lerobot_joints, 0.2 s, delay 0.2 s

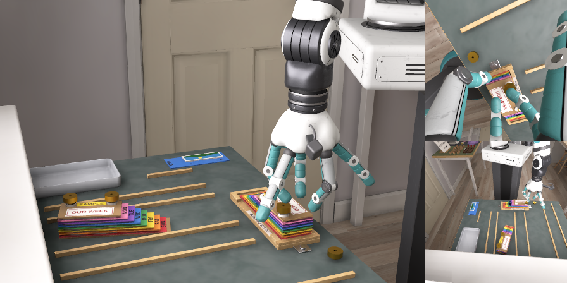R joints -58 31 127 0 23 111, 276 346 851, 0 0 -100, 59 -81 0, 36, tips 0 -26 146, 113 -37 129, 15 21 147, -16 21 146, -113 -36 129. Torso joints 711. Base. Camera 386 1228 1264, 4 -94 -34, -100 -4 0
{"j1.pos": -57.9, "j2.pos": 30.8, "j3.pos": 126.6, "j4.pos": 0.3, "j5.pos": 22.5, "j6.pos": 111.3, "grip.pos": 23, "thumb_x.pos": 0.0, "thumb_y.pos": -26.2, "thumb_z.pos": 146.5, "index_x.pos": 113.1, "index_y.pos": -37.0, "index_z.pos": 128.9, "middle_x.pos": 15.0, "middle_y.pos": 20.6, "middle_z.pos": 146.6, "ring_x.pos": -15.8, "ring_y.pos": 21.2, "ring_z.pos": 146.3, "little_x.pos": -112.6, "little_y.pos": -36.3, "little_z.pos": 129.0, "t1.pos": 711.3, "forward.pos": 0.0, "left.pos": 0.0, "turn_left.pos": 0.0}

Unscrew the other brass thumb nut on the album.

{"j1.pos": -54.2, "j2.pos": 30.3, "j3.pos": 126.4, "j4.pos": 0.9, "j5.pos": 23.2, "j6.pos": 153.1, "grip.pos": 23, "thumb_x.pos": 0.0, "thumb_y.pos": -26.6, "thumb_z.pos": 146.5, "index_x.pos": 112.8, "index_y.pos": -36.7, "index_z.pos": 129.1, "middle_x.pos": 14.4, "middle_y.pos": 20.1, "middle_z.pos": 146.4, "ring_x.pos": -16.6, "ring_y.pos": 21.4, "ring_z.pos": 146.4, "little_x.pos": -112.2, "little_y.pos": -36.5, "little_z.pos": 129.4, "t1.pos": 711.3, "forward.pos": 0.0, "left.pos": 0.0, "turn_left.pos": 0.0}
